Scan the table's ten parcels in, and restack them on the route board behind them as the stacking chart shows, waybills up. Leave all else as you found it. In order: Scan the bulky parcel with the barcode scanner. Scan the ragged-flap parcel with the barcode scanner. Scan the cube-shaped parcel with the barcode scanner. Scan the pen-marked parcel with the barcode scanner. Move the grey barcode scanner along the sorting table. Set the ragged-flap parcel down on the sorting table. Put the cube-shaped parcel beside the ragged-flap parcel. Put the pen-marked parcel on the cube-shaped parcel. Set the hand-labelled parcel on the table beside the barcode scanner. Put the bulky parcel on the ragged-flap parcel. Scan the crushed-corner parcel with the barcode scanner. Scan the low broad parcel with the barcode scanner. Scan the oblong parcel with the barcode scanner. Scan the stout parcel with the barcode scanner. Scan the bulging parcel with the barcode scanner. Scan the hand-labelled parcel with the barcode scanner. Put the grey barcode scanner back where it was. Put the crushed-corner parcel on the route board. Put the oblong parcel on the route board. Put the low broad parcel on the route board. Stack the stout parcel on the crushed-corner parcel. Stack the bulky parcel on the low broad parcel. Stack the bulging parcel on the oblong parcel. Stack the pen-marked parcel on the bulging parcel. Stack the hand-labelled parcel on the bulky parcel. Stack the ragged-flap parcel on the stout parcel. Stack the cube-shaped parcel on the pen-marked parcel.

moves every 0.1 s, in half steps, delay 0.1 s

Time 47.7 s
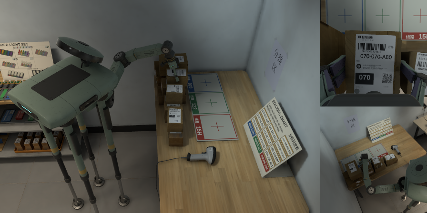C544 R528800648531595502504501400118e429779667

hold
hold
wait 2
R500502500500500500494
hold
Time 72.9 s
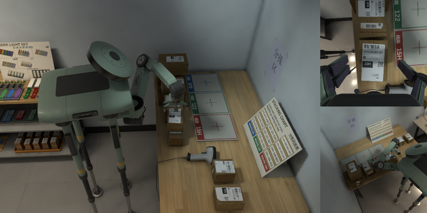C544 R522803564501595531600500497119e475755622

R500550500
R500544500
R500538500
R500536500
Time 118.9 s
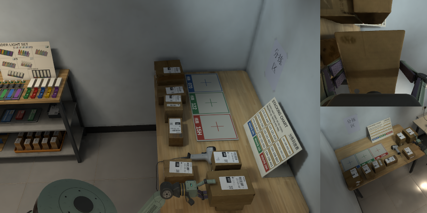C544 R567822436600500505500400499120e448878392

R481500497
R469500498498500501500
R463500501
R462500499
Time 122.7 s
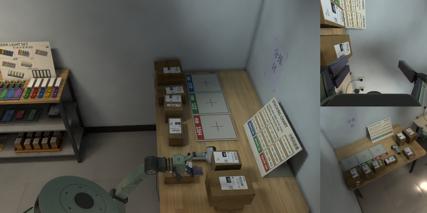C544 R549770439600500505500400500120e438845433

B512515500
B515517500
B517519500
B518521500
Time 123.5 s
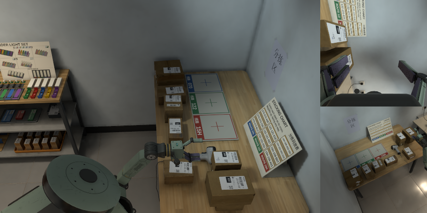C544 R548770464600500505500400500120e437845458

B525530500
B527533500
B529534500
B530535500
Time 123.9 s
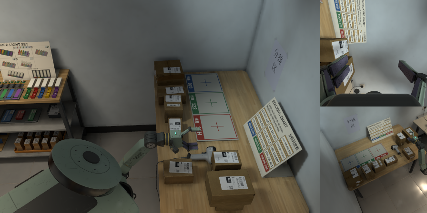C544 R547770480600500505500400500120e436845472

B531537500
B532539500
B533540500
B535541500
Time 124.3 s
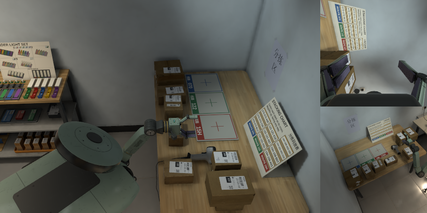C544 R546770504600500505500400500120e435845498

B536542500
B536543500
B536544500
B537545500
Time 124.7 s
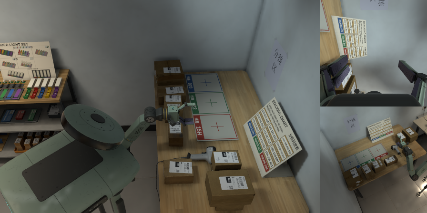C544 R545770525600500505500400500120e434845516

B538545499
B538545499
B539546500
B538546501
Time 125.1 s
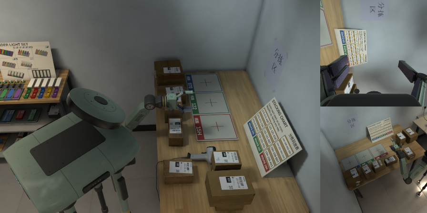C544 R544770550600500504500400500120e433845542

B538546500
B538545500
B539546500
B539547500
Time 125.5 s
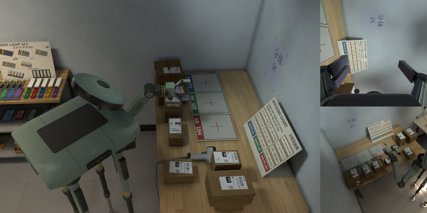C544 R543770580600500504500400500120e432845575

B538546500
B538545500
B537545500
B537544499
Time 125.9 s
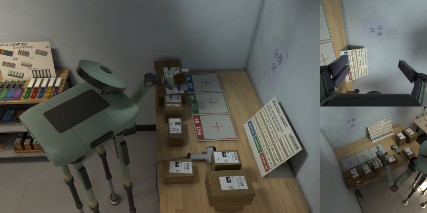C544 R542770603600500504500400500120e431845594

B536543500
R501500497 B536543500
B534541500
B533539500
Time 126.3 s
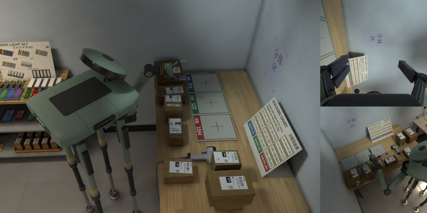C544 R540770630600500504500400500120e429845625

B532538500
B531537500
B531537500
B530535500
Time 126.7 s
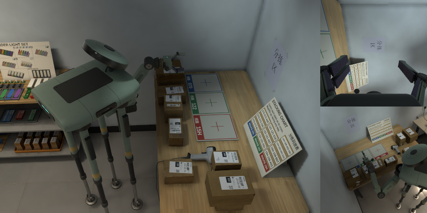C544 R540770649600500504500400500120e429845641

B528533500
B526531500
B524530500
B523528500
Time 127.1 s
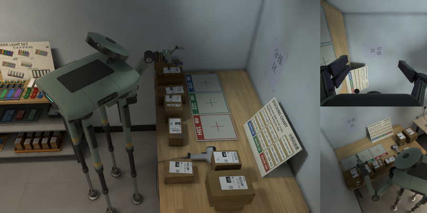C544 R539770667600500504500400500120e428845660

B522526500
B520524500
B518522500
B517520499
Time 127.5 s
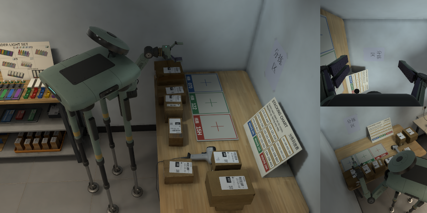C544 R538770682600500504500400500120e427845675

B515518500
B513515500
B511513500
B509511500
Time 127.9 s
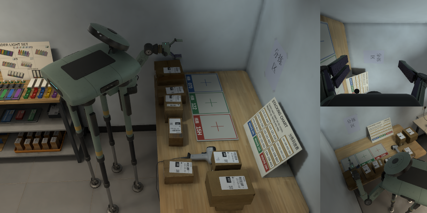C544 R538770691600500504500400500120e427845685

B507509500
B505506500
B503504500
hold
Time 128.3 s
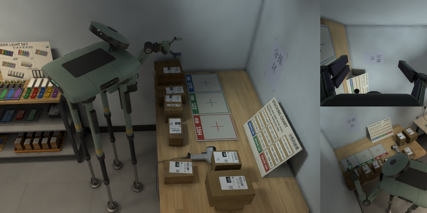C544 R538770696600500504500400500120e427845690

hold
hold
hold
hold
R503508503499500509460
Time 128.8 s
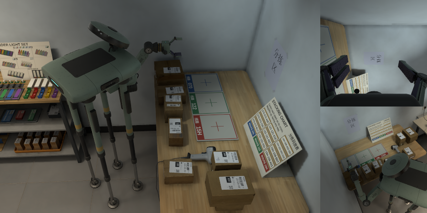C544 R538770696600500504500400500120e426845690

R509518505498500520460
R511526506497498529460
R512530508497498534500
R513532510497500538500
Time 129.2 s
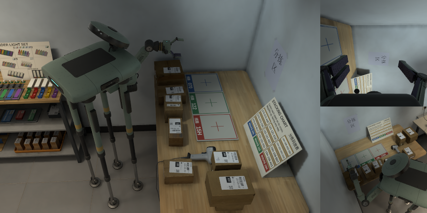C544 R539774697599513505513401501120e426839694

R513534510497500538460
R515534509497498538460
R514532507497498538460
R512532508498498540460
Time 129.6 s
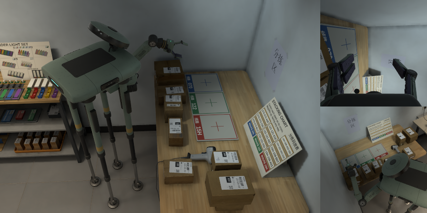C544 R542781699591540505540408504094e426824701

R513532510497498538460
R513532510497498538500
R513532510497498538500
R512534508497498538500
